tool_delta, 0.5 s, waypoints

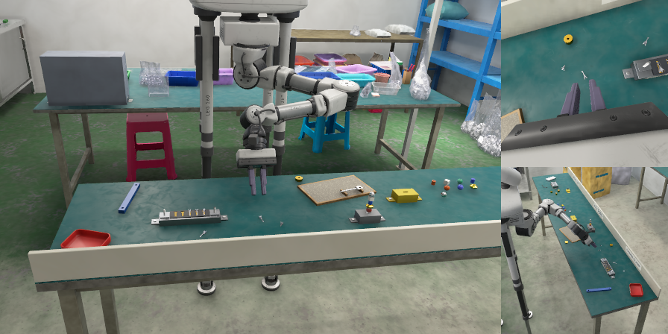R 46 582 1022, 11 78 -62, -99 0 -17, 19. Base. Camera 1502, 2 44 90, 100 -4 0

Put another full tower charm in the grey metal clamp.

R495500564502500498500
